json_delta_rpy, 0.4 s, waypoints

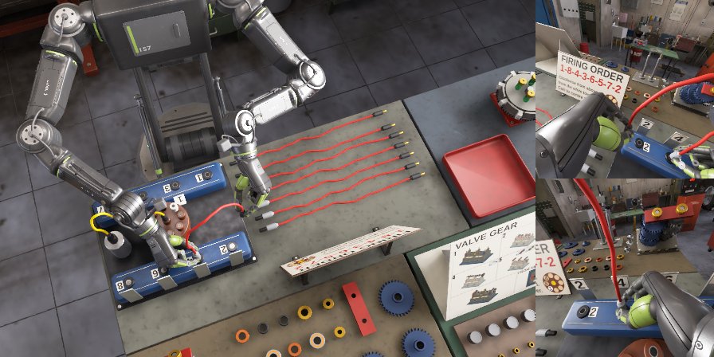R 672 -46 94, 11 69 -71, 99 -16 0, 3, tips 15 35 124, 15 61 126, 7 45 63, -10 43 56, -22 42 51. L 618 108 195, 49 -52 -70, -73 -69 0, 3, tips 16 -34 124, 16 -59 126, 7 -45 63, -10 -43 55, -22 -42 50. Base. Camera 1074 48 1458, -38 10 -92, 26 97 0

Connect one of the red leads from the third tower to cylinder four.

{"right": {"position": {"x": -8.6, "y": 0.3, "z": -27.3}, "rotation": {"roll": -0.2, "pitch": 0.1, "yaw": -0.1}, "grip": 0.00, "thumb": {"thumb_x": 4.2, "thumb_y": 30.8, "thumb_z": -14.5}, "index": {"index_x": 6.8, "index_y": -31.8, "index_z": -16.4}, "middle": {"middle_x": 0.0, "middle_y": 0.1, "middle_z": 0.0}, "ring": {"ring_x": -0.1, "ring_y": 0.3, "ring_z": -0.2}, "little": {"little_x": 0.6, "little_y": -0.7, "little_z": 0.0}}, "left": {"position": {"x": 0.4, "y": -0.1, "z": -0.2}, "grip": 0.00, "thumb": {"thumb_x": 1.0, "thumb_y": -10.4, "thumb_z": -3.1}, "index": {"index_x": 1.6, "index_y": 10.7, "index_z": -3.7}, "middle": {"middle_x": 0.0, "middle_y": 0.0, "middle_z": 0.1}, "ring": {"ring_x": -0.1, "ring_y": -0.3, "ring_z": -0.1}, "little": {"little_x": 0.3, "little_y": 0.0, "little_z": 0.0}}}
